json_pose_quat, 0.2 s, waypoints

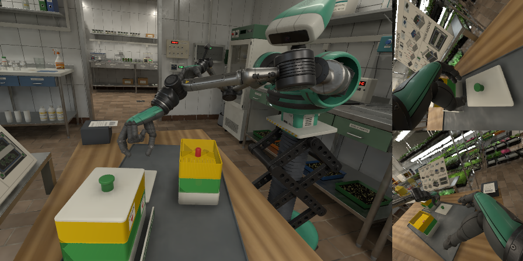R 504 -70 276, -3 88 -48, 100 6 4, 96, tips 15 -12 123, 21 106 124, 4 106 125, -13 107 122, -28 104 102. L 716 299 117, 3 37 -93, -98 -19 -11, 40, tips 15 -19 124, 24 -74 125, 7 -74 125, -10 -41 66, -21 -39 60. Camera 670 856 388, -20 -92 -34, -98 19 6
{"right": {"position": [0.504, -0.070, 0.276], "rotation": [0.357, -0.584, -0.633, -0.363], "gripper": 0.096, "thumb": [0.015, -0.012, 0.123], "index": [0.021, 0.106, 0.124], "middle": [0.004, 0.106, 0.125], "ring": [-0.013, 0.107, 0.122], "little": [-0.028, 0.104, 0.102]}, "left": {"position": [0.716, 0.299, 0.117], "rotation": [0.157, -0.764, 0.617, 0.106], "gripper": 0.040, "thumb": [0.015, -0.019, 0.124], "index": [0.024, -0.074, 0.125], "middle": [0.007, -0.074, 0.125], "ring": [-0.010, -0.041, 0.066], "little": [-0.021, -0.039, 0.060]}}

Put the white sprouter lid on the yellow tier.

{"left": {"position": [0.728, 0.301, 0.078], "rotation": [0.170, -0.766, 0.610, 0.112], "middle": [0.007, -0.075, 0.125]}}
